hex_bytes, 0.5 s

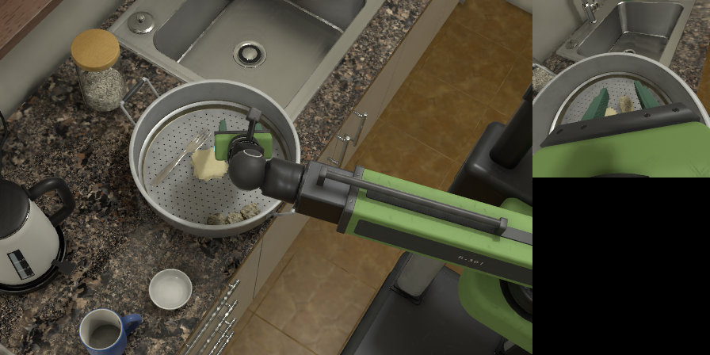R 31 1334 812, -6 65 75, 100 0 7, 56. Camera 1431, 6 89 46, 100 -7 0

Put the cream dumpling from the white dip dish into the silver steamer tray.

9588026DB7FF7C78017DC
